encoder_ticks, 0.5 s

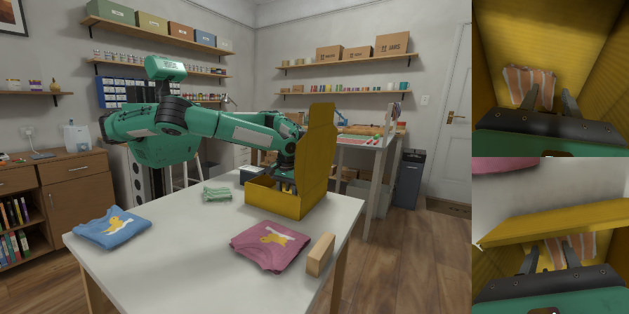R joints 101 2 -117 61 -60 65 140, 700 64 53, -1 18 -98, -100 -1 0, 46. L joints 91 30 -96 77 100 -77 -45, 696 140 52, -2 -19 -98, 100 -1 -2, 46. Torso joints 530. Base. Camera 1026 -659 401, -60 76 -25, 79 62 0
3199,2072,721,2740,1370,2792,3637,46,3083,2390,954,2922,3191,1170,1536,46,530,0,0,2048

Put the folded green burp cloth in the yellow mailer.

3277,2105,752,2820,1389,2830,3653,53,3154,2428,970,3014,3215,1127,1627,53,530,0,0,2048
